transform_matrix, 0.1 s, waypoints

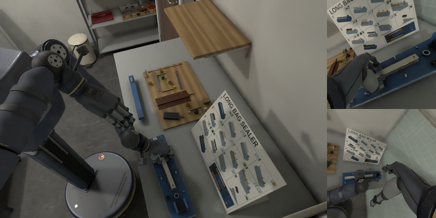R 440 29 439, 0 0 -100, 100 0 0, 96, tips 15 -12 123, 21 106 124, 4 106 125, -13 107 122, -28 104 102. L 562 58 77, 12 -19 -97, -79 -62 2, 6, tips 17 -32 106, 18 -61 108, 6 -45 63, -10 -43 56, -22 -42 51. Camera 728 -245 931, -24 55 -80, 95 30 -8
right matrix: 0.000 1.000 0.000 0.440 1.000 0.000 0.001 0.029 0.001 0.000 -1.000 0.439; gripper: 0.096; thumb: 0.015 -0.012 0.123; index: 0.021 0.106 0.124; middle: 0.004 0.106 0.125; ring: -0.013 0.107 0.122; little: -0.028 0.104 0.102
left matrix: 0.604 -0.787 0.123 0.562 -0.764 -0.616 -0.191 0.058 0.226 0.022 -0.974 0.077; gripper: 0.006; thumb: 0.017 -0.032 0.106; index: 0.018 -0.061 0.108; middle: 0.006 -0.045 0.063; ring: -0.010 -0.043 0.056; little: -0.022 -0.042 0.051

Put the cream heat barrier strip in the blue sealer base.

right matrix: -0.002 1.000 0.000 0.440 1.000 0.002 0.000 0.030 0.000 0.000 -1.000 0.438
left matrix: 0.604 -0.788 0.122 0.562 -0.765 -0.616 -0.191 0.058 0.226 0.022 -0.974 0.078; gripper: 0.000; thumb: 0.018 -0.041 0.101; index: 0.020 -0.051 0.103
